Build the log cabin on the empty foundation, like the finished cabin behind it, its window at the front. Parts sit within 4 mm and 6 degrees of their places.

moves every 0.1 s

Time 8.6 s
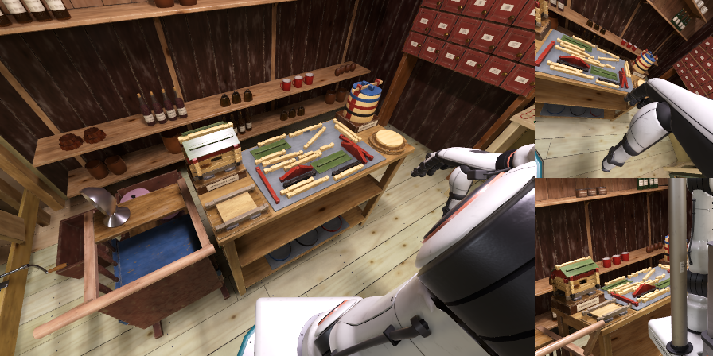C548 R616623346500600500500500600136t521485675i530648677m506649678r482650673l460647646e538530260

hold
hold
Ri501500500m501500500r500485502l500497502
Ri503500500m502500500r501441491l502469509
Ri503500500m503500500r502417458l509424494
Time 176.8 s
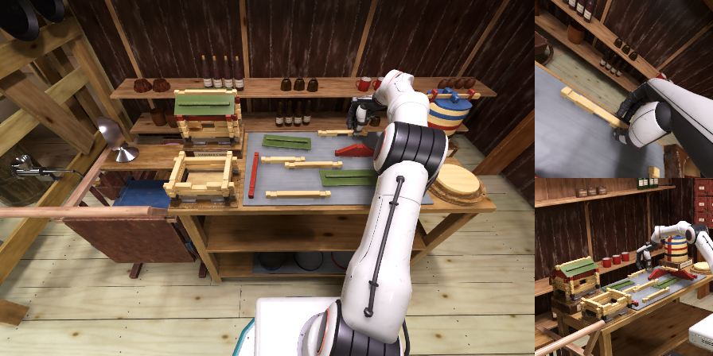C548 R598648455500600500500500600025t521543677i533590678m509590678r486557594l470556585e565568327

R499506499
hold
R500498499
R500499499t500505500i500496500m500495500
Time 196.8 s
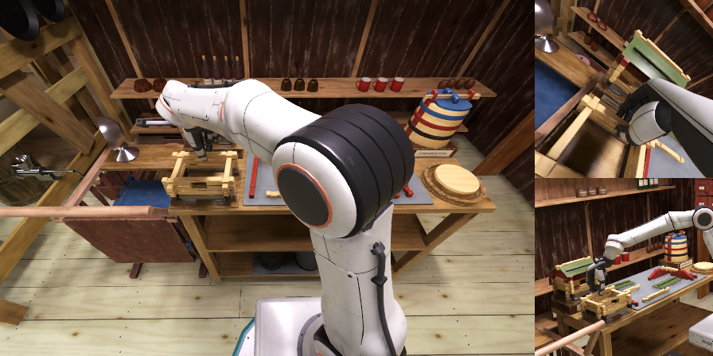C548 R447628395501600499496501600013t521550677i533584678m509583678r485561579l469560572e517537286

Rt501513496i499493498m500493497
R501500499501500500500t500505499i500498499m500497499
Rt500499500i500501500m500501500
Rt500499500i500502500
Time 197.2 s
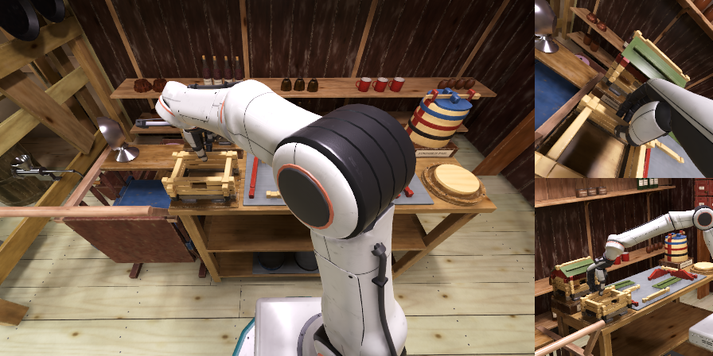C548 R447628395501600500496500600015t521549677i534585678m509584678r485561579l469560572e517537286

Rt500498500i500502500m500502500
Rt500498500i500502500m500502500
Rt500494500i500505500m500506500r500499502l500499502
Rt500495500i500504500
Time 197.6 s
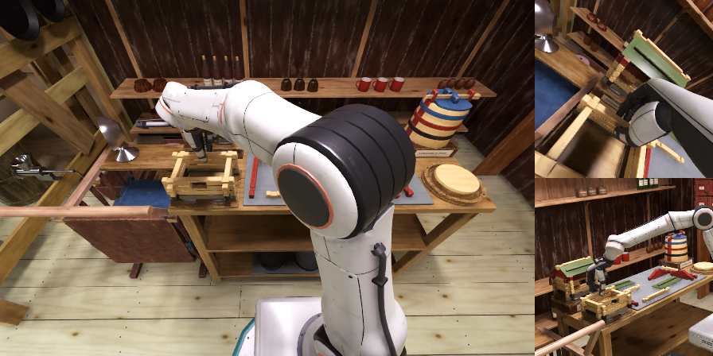C548 R447629395501600500496500600021t521545677i534588678m509588678r485561580l469559572e517537286

Rr500497508l501497507
R501496500t501500500i500499500m500500499r500498505l502496506
R501487499t500501500i500499500m500499500r501496506l501498507
R504477499m500499500r501498505l501499506
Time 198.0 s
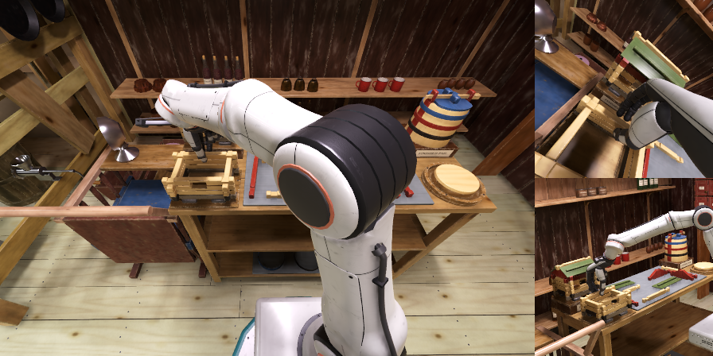C548 R447627395501600500496500600026t521542677i534590678m509590678r486557587l469555580e517537286

R516472498l500501504
R531474497r500500503l501500503
R544486497r499501502
R552499498499501500500r499501502
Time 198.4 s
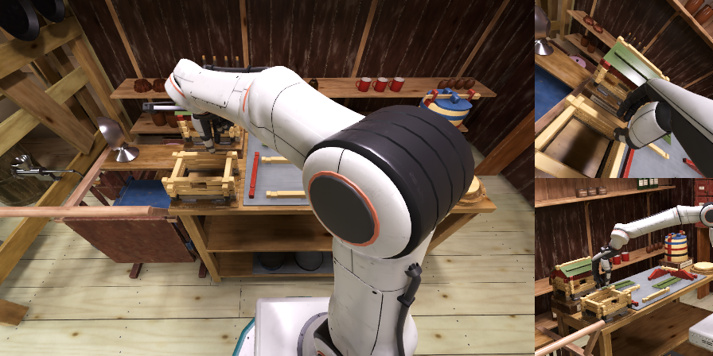C548 R458617395501600500496500600026t521543677i534590678m509590678r486556592l470555585e524533280

R555508500499502500500r500501502
R553510503
R553511507
R553511512500502500500
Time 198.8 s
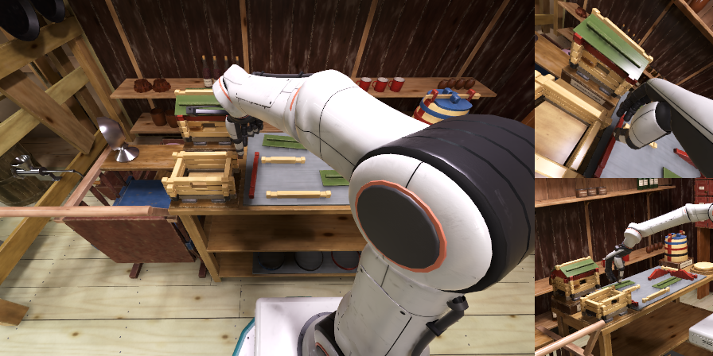C548 R481621396500600499498501600026t521543677i534590678m509590678r486557594l470555585e532531274

R551511516
R551512518500502499500
R548513521
R545516523500501499500
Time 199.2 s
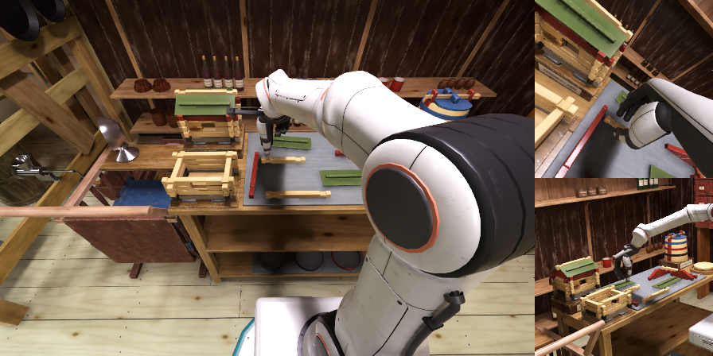C548 R503627404500600499500501600026t521543677i534590678m509590678r486557594l470555585e534532276

R538521521
R530525517
R518524510
R509520504501501500500
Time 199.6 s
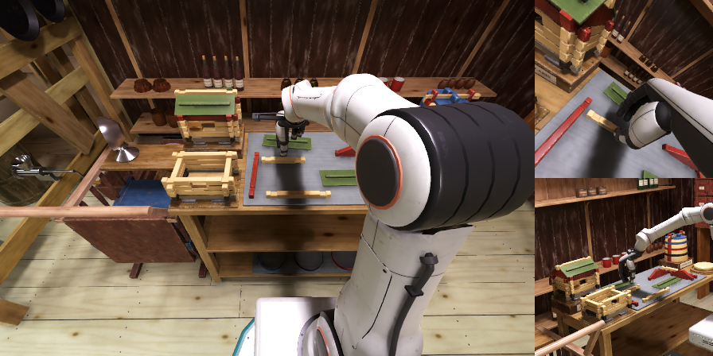C548 R516637411500600498500502600026t521543677i534590678m509590678r486557594l470555585e535534284

R502510500
hold
R500498499
hold
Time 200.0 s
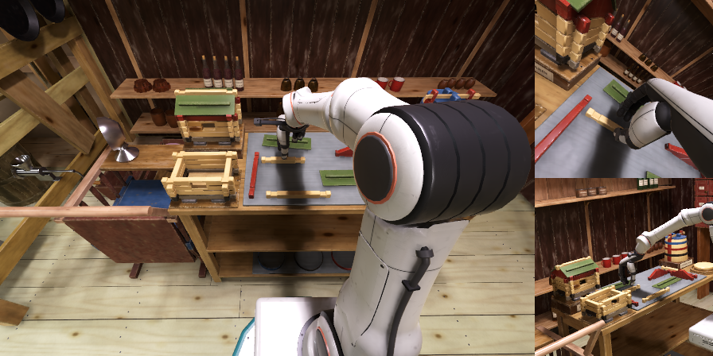C548 R517640412500600499501501600026t521543677i534590678m509590678r486557594l470555585e535534285

R500501499
R500507500
R500512500500500499500
R501515499
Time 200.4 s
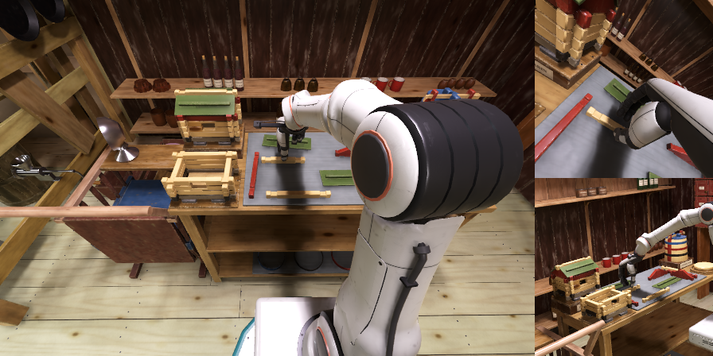C548 R516642412500600499501501600026t521543677i534590678m509590678r486557594l470555585e534534287

R500514499
R501514499
R501511499
hold
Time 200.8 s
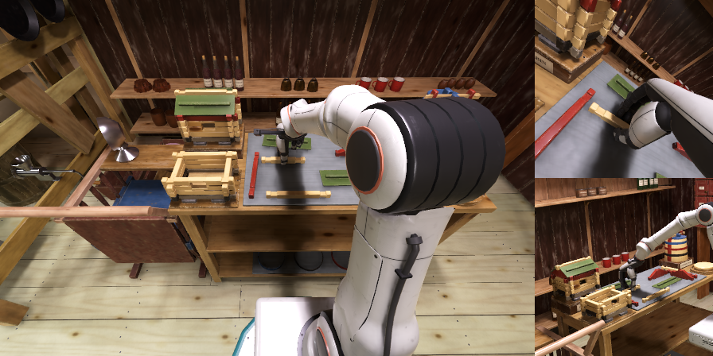C548 R517649412501600499501501600026t521543677i534590678m509590678r486557594l470555585e534535289

R500501499
hold
Rt500505500i500497500m500496500
Rt500506500i500495500m500495500
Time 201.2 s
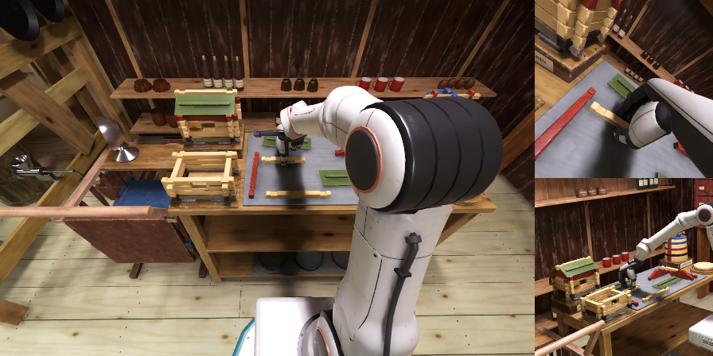C548 R516650412501600499501501600024t521544677i534589678m509589678r486557594l470555585e534535290

Rt500506500i500495500m500495500
Rt500506500i500495500m500495500
Rt500501500i500498500m500499500
Rt501508497i499497499m500497498r499500499l500500498
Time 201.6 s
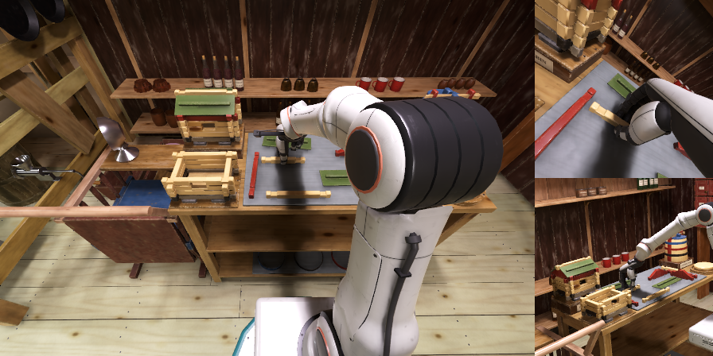C548 R516650412501600499501501600015t521548678i534584678m509585679r486557594l470555585e534535290

Rt502515495i499494498m500494497r500500496l500500496
Rt502520493i498492497m499491496l501500496
Ri498491497r500500496l501501496
Rm499490496r500500496l501501496
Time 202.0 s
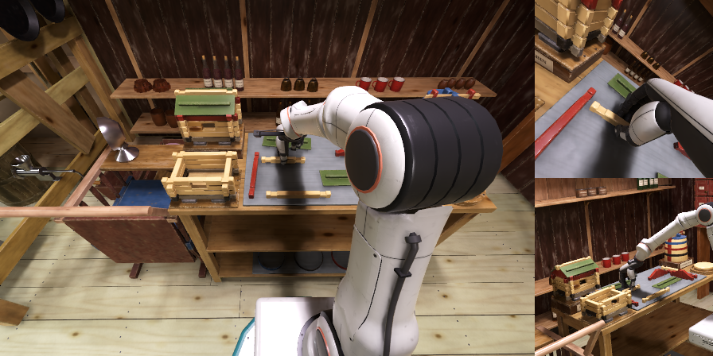C548 R516650412501600499501501600013t521551676i533585678m509584678r486557590l470556581e534535290

Ri499490497r500500496
Rr500501496l500501497
Rr500501496l500501497
hold
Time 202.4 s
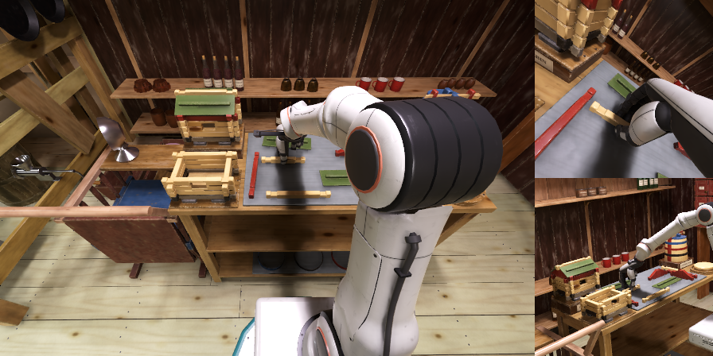C548 R516650412501600499501501600013t521550676i534584678m509584678r486557584l470557576e534535290

Rr499501496l500501497
R501496499
R501487499
R500474499r500502499l500501499
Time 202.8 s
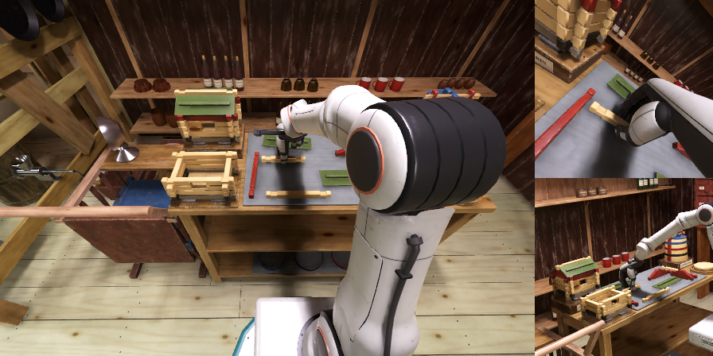C548 R517648412501600499501501600013t521550676i534584678m509584678r486558581l469558573e534535288

R497462497
R492454494500499500500
R483452488500495500500r499502499
R475457482500490500500
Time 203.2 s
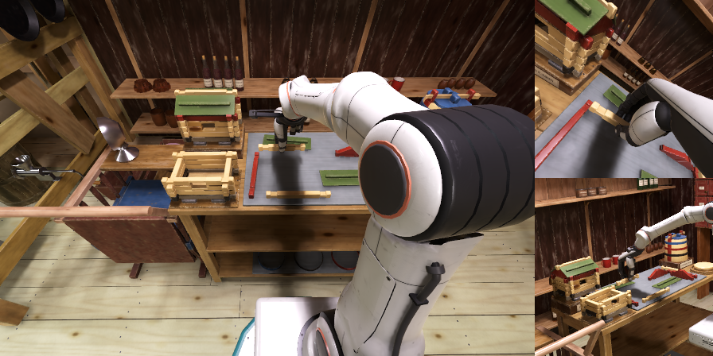C548 R514632410501600499500501600013t521550676i534584678m509584678r486560580l469559573e535532280

R469465479500485500500
R468476479499482500500
R470485481499481501500
R472490483499481501500
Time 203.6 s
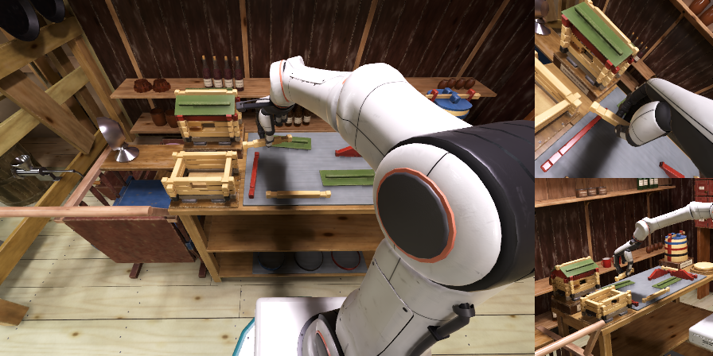C548 R499618401501600500474500596013t521550676i534584678m509584678r485561580l469559573e535531272

R473493484499481501500
R472494484499481502500
R471495485499481502500
R472497486499481501500
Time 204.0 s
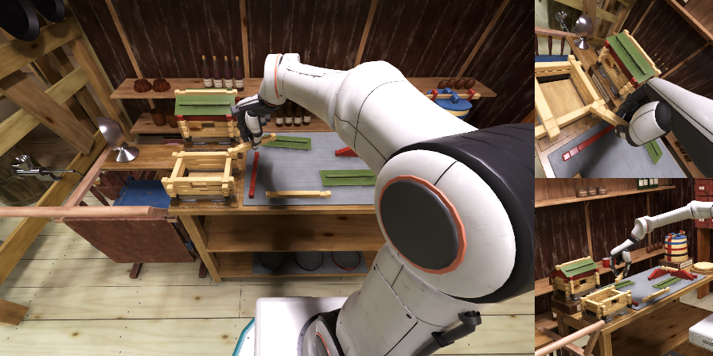C548 R487616395501600500447501585013t521550676i534584678m509584678r485561580l469559573e535531272

R472499487500481501500
R470500487500481501500
R469500487499481501500
R469501488499480501500
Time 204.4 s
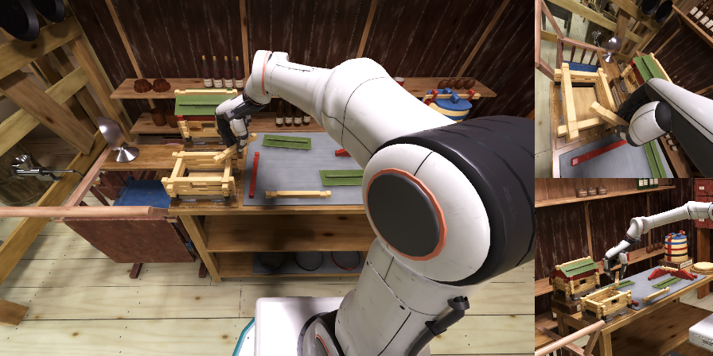C548 R474615389502600500425501567013t521550676i534584678m509584678r485561580l469559573e533531275

R470501490499481502500
R469501490499481502500
R469501491500481501500
R470501492500481501500
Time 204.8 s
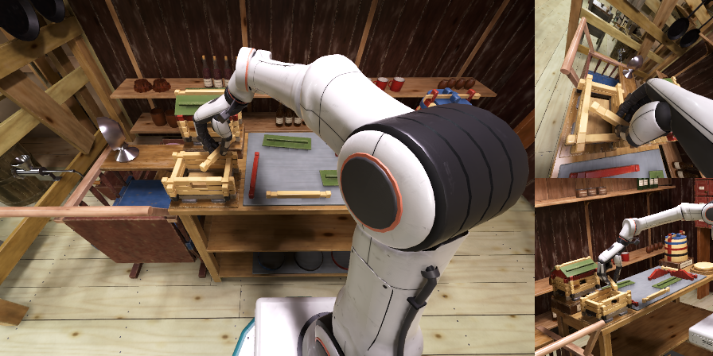C548 R460616385501600500409501542013t521550676i534584678m509584678r485561580l469559573e530533282

R469501493499481501500
R467500494499482501500
R462500493500482501500
R458501493500482501500
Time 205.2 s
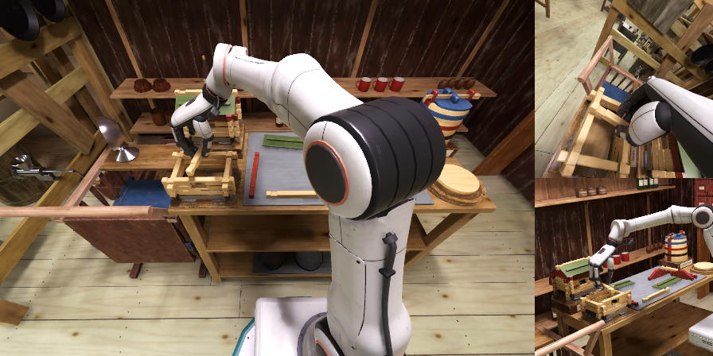C548 R445616383501600500401501515013t521550676i534584678m509584678r485561580l469559573e523537291

R456502493499486501500
R459504494499491502500
R470507496500496502500
R482509498
